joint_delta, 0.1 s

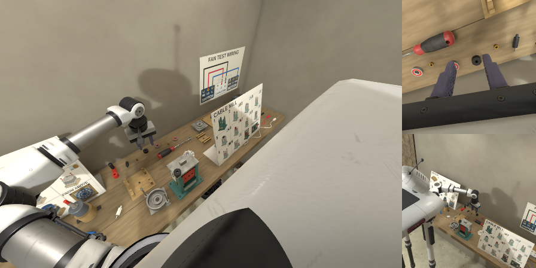R joints -37 97 87 107 90 88 117, 729 -141 120, 13 0 -99, 12 99 2, 44. Torso joints 660. Base. Camera 232 -54 606, 54 -48 -69, -66 -75 0

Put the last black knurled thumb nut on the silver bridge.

R524477535431541467501500 B500500500
